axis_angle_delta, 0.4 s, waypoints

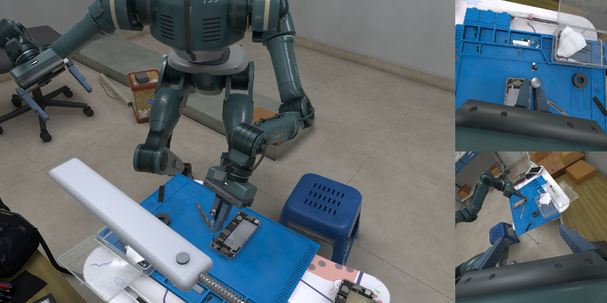R 435 -238 756, 34 72 -60, 78 -57 -24, 110. L 596 147 564, 40 -28 -87, -57 -82 0, 9. Camera 1133 235 1196, -78 -9 -61, -13 99 2

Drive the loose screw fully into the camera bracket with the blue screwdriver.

right position: 0.0 0.0 0.0
left position: 0.2 0.2 0.0; rotation: 0.00 0.00 -1.00 23.4; gripper: 0.0
